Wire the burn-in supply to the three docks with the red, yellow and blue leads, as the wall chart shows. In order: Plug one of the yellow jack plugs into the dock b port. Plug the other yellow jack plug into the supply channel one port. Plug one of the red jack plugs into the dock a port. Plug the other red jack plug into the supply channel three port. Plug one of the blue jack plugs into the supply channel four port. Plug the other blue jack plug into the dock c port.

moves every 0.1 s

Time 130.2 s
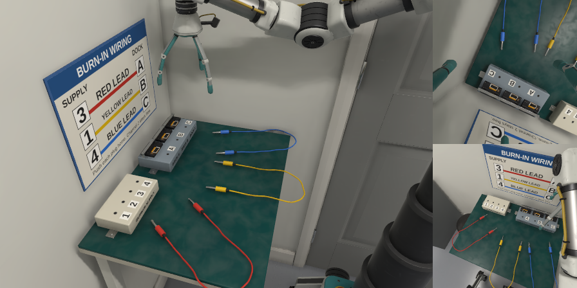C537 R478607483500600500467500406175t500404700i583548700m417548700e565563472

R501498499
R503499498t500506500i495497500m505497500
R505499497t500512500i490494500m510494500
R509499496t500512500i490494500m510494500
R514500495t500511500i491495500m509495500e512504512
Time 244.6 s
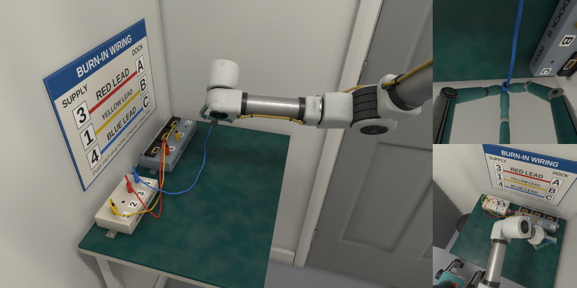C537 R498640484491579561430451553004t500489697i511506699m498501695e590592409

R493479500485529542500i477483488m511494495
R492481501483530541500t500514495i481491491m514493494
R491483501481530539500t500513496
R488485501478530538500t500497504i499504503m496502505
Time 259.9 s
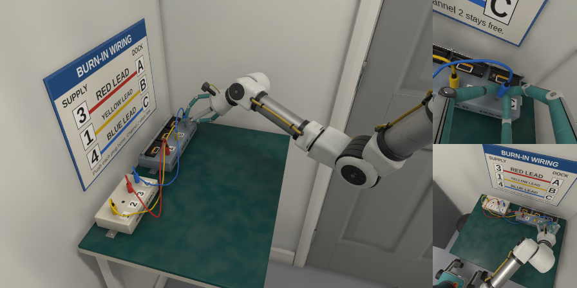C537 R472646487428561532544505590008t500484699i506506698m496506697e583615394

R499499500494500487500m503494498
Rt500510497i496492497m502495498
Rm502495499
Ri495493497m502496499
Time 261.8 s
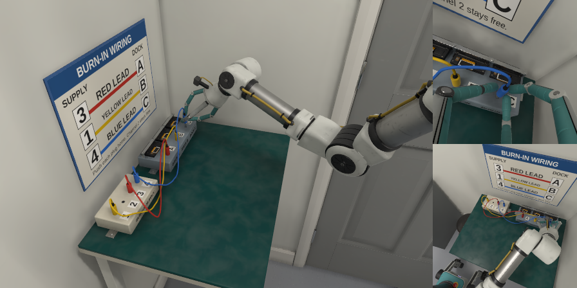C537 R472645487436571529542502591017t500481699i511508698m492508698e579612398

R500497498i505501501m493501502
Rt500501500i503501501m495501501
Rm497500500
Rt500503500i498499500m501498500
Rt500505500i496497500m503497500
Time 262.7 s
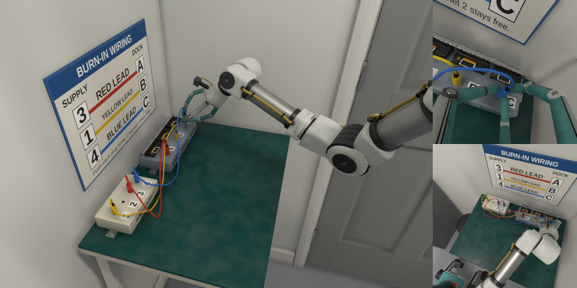C537 R472645487435571529541500591015t500486700i511507700m488507699e579612399

Rt500511496i487493495m513493495
Rt500515495i483491493m517490493
Rt500514495
Rt500514495i487491494m512488494
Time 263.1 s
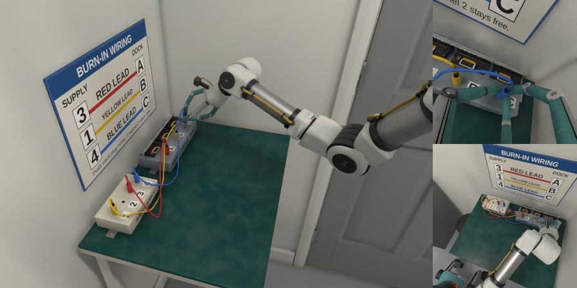C537 R472645487435571529541500591010t500487699i508506699m492508698e579612399

Rt500512496i490492495m508488496
Rt500509497i492493497m505489497
hold
Rt500510497m505489497
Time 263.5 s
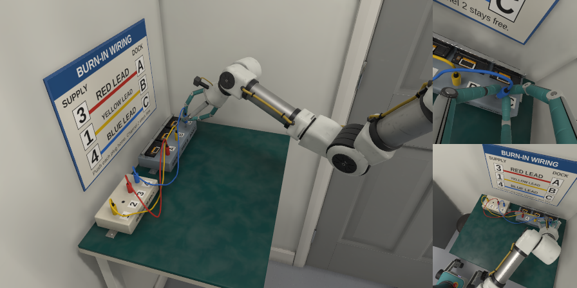C537 R472645487435571529541500591010t500486699i508506699m492507698e579612399

hold
R501500498t500516495i486490493m511484494
R501504498t500521492i479486489m518480490
R501508498t500522491m518480489
R500513498t500525490i476484487m521477487
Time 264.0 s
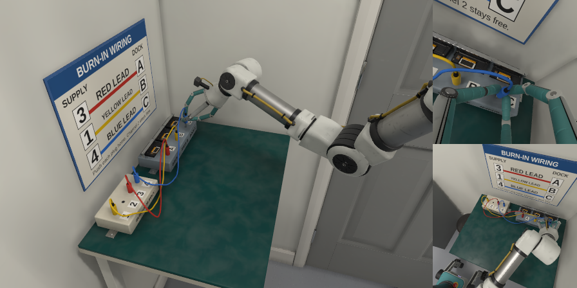C537 R472645487435570529541500591009t500487699i508505698m493507698e579612399

R500518498t500527488i472482484m523475485
R500521498499500499500t500530487i469480482m525472483
R501520499m523472484
R502518498t500529488i471480483m520472485
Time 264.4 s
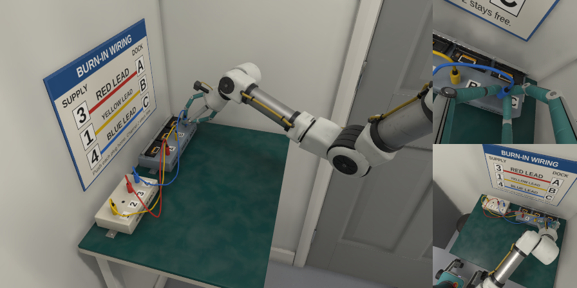C537 R472649487435570529541500591006t500487698i507505698m496507696e579612398

R502518498
hold
Rm519471486
hold
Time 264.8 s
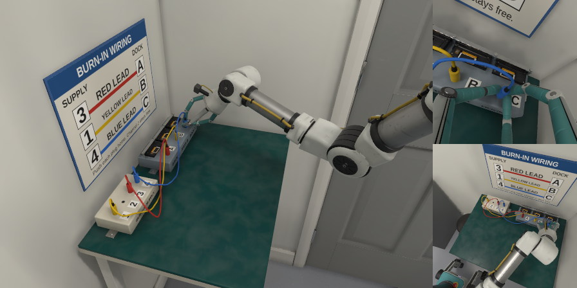C537 R472651487435570529541500591006t500487698i507504698m496507696e579612398

hold
R501503498t500523491i480485489m510474491
R500498498t500516494i487490493m509487495
R500496498t500506498i495496498m502494498
R500496498t500499500i501500500m500500499
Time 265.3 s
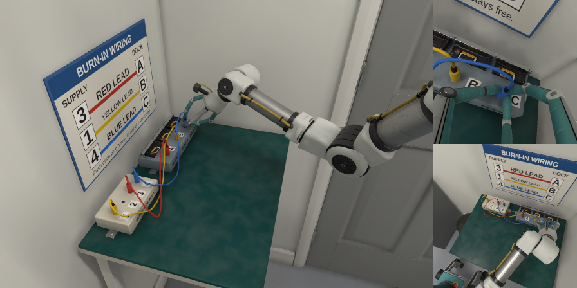C537 R472651487436571528541500591009t500486698i507505698m495507697e579612398

R503494497t500499500i501500500m500500499
R506490496m501499500
R512484493t500500499m500499500e512502501
R518478491t500498500i502500499m498501500
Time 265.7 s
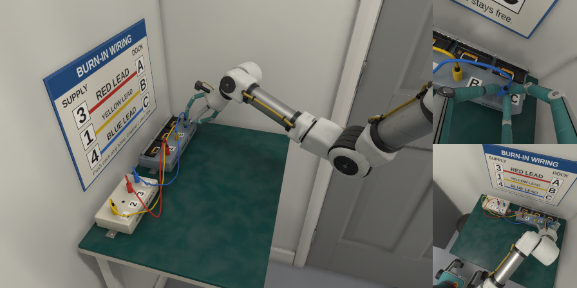C537 R474648486436571529541500591012t500485698i510508699m494507697e580612398

R524470488t500493500i508503499m491503501
R527462486t500496501i508503500m492502502
R531452485t500492501i510505501m488504502
R533444484t500496501i505503501m492503501
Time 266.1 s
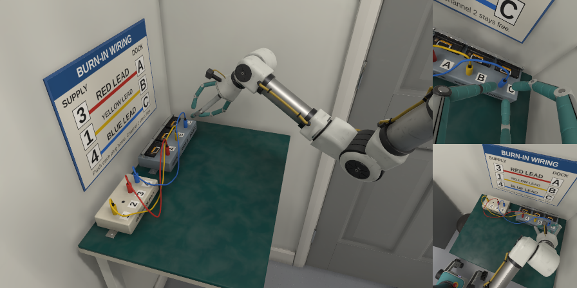C537 R483635482435571529541500591032t500476699i519511699m483511699e587615397

R535436484t500491501i508505501m490505501
R534432484t500497500i503502500m496502500
R530433486t500493500i507504500m493503500e508491518
R526438487t500498500i503501500m497501500
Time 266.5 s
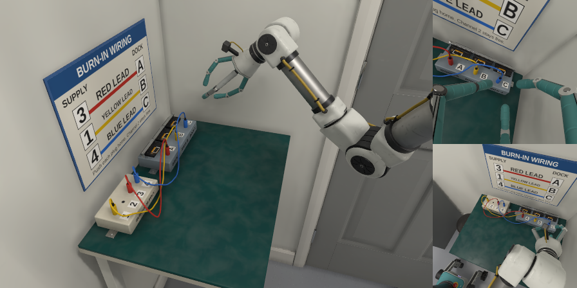C537 R494612477435571529541500591048t500469699i526515699m474515699e592614400

R520450490t500493500i507504500m493503500
R514463493t500489500i509505500m490505500
R508479496i509505500m491505500
R504489497t500495500
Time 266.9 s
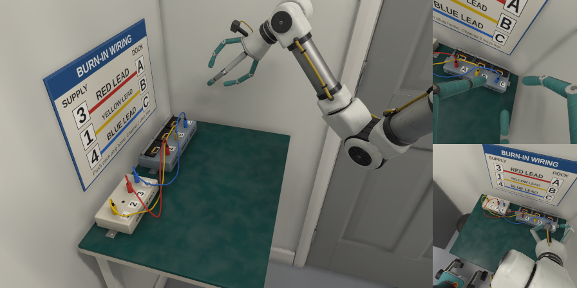C537 R499601475436571529541500591070t500458699i536520699m464520699e592611404

hold
hold
hold
hold
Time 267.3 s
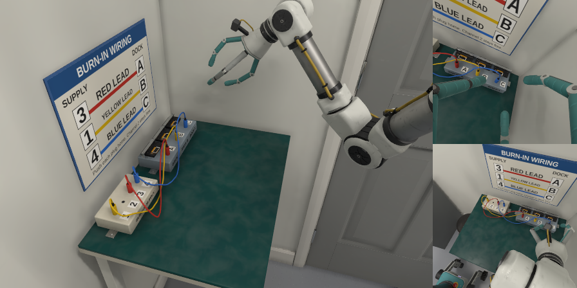C537 R499601475436571529541500591071t500458699i537521699m464521699e592611404

hold
hold
hold
hold
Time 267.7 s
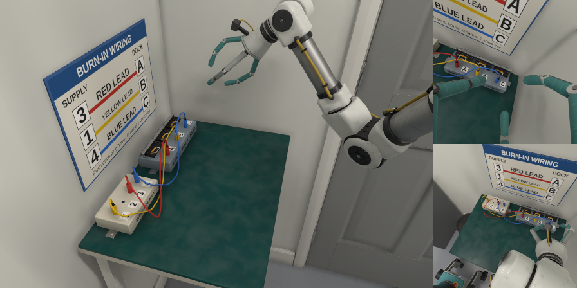C537 R499601475436571529541500591071t500458699i537521699m464521699e592611404

done
